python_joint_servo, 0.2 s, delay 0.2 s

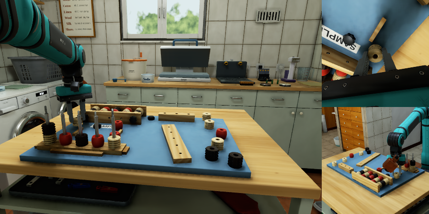R joints -13 2 100 0 78 -29, 661 134 939, 0 0 -100, -67 74 0, 31. Camera -37 -218 1180, 96 6 -26, 6 -100 0
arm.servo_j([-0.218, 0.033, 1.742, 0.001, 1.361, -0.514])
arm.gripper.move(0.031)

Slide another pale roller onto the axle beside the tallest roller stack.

arm.servo_j([-0.217, -0.098, 1.742, 0.000, 1.492, -0.516])
arm.gripper.move(0.022)
